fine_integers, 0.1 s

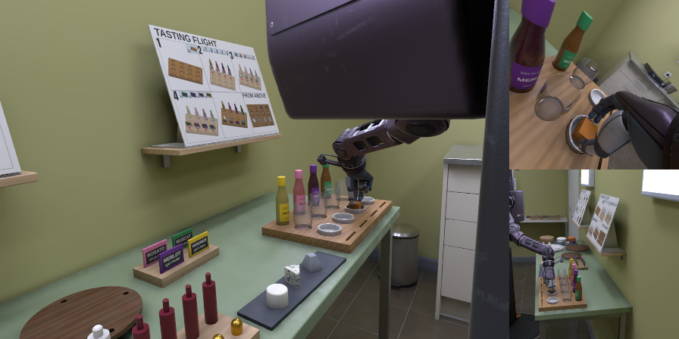R 563 -484 906, 0 1 -100, 43 -90 -1, 35, tips 13 15 104, 20 63 105, 6 63 105, -8 35 48, -18 35 43. Base. Camera -114 217 1178, 87 -47 -18, -48 -87 -4
56296,-48395,90602,-30579,-6937,7,3522,1294,1498,10444,1979,6261,10543,561,6300,10528,-822,3501,4760,-1824,3462,4334,0,0,0

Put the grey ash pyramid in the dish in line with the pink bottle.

55596,-47361,92554,-30428,-7533,14,3862,1306,1412,10441,1977,6487,10545,558,6487,10529,-825,3412,5160,-1815,3344,4692,0,13,-1
